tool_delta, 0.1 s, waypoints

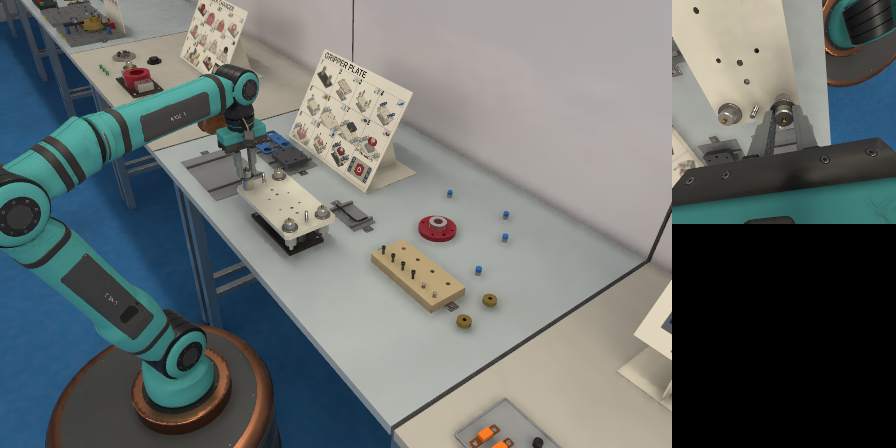R -230 711 1189, 0 100 0, -82 0 -57, 23. Base. Camera 1700, 0 59 80, 100 1 0

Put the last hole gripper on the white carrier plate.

R500500511500501500491 B500499500
